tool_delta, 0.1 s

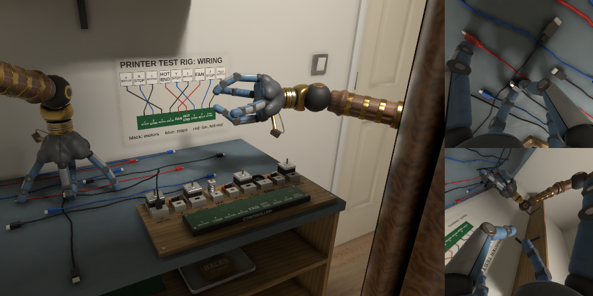R -7 198 856, -99 0 -15, 0 -100 0, 24, tips 0 -22 179, 146 0 158, 0 22 179, -143 0 160. L -414 445 774, 0 100 0, -30 0 95, 7, tips 0 13 178, 123 -1 174, 0 -13 178, -117 0 176. Base. Camera 451, 0 37 93, 100 -1 0

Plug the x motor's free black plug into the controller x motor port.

R500500500500500500501t500500500i500500500m500501500r497500497 L500500498500500500493t500485491i496501501m500522486r501500500 B500500500
